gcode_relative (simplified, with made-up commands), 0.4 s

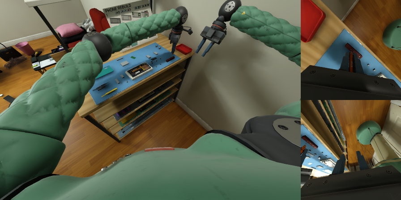R 614 -455 157, -20 46 -86, -91 -41 0, 34. L 798 -366 78, 0 0 -100, -81 59 0, 12. Base. Camera 131 -25 506, 54 -13 -83, -24 -97 0

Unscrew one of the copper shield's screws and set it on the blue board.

T2 G91 G1 X-0.4 Y-0.3 Z0.3 A0.0 B0.0 C0.0 S0.2
